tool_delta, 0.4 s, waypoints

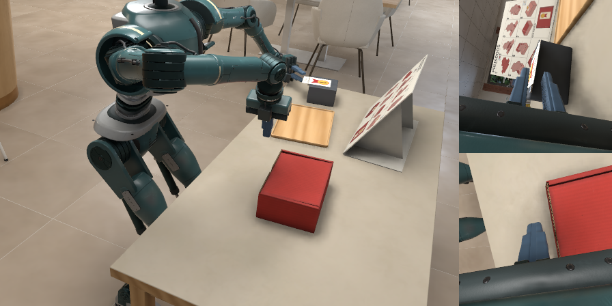R 143 576 1063, 9 97 25, 94 0 -33, 0. L 350 672 1746, 52 1 -86, -1 100 1, 20. Base. Camera 746, 4 52 85, 100 -7 0

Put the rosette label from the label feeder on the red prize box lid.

R500500500 L500499525500500500499 B500500500
